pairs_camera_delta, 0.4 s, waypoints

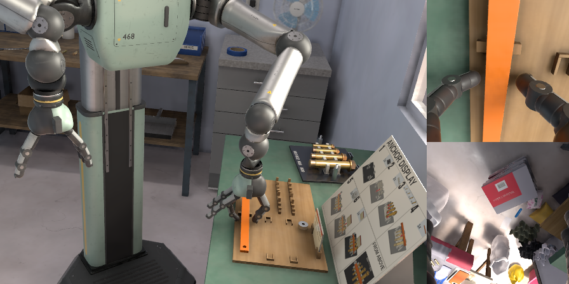R -361 49 1065, -8 89 44, 82 -19 54, 126, tips 0 -75 145, 23 74 147, 0 74 147, -23 74 147. L 91 210 1323, -5 87 49, 100 8 -4, 34, tips 0 27 145, 23 -102 129, 0 -25 146, -23 -102 129. Camera 788, 8 -89 -44

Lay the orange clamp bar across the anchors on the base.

R: position x=+0 y=+0 z=+0 rotation rx=+0.0 ry=+0.7 rz=+0.3 | L: position x=+0 y=+1 z=+0 rotation rx=+0.0 ry=+0.1 rz=-0.1 grip=-11 thumb thumb_x=+0 thumb_y=-6 thumb_z=+0 index index_x=+0 index_y=+0 index_z=+0 middle middle_x=+0 middle_y=+6 middle_z=+0 ring ring_x=+0 ring_y=+0 ring_z=-1
